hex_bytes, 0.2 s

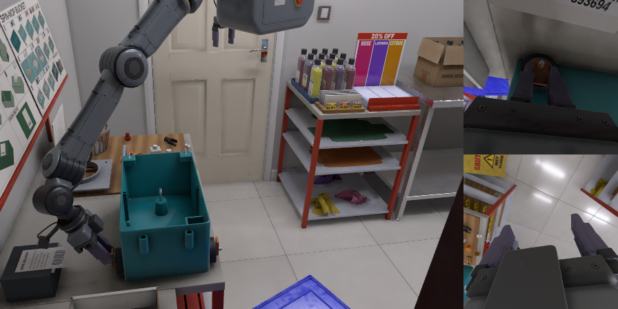R -22 452 1943, 0 100 0, 69 0 72, 94. L -292 732 786, 47 88 11, -22 -1 98, 25. Base. Camera 795, 2 48 88, 100 -4 0

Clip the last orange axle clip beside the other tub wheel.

80080080080080080000081F7FC83A800800800DCD800800800
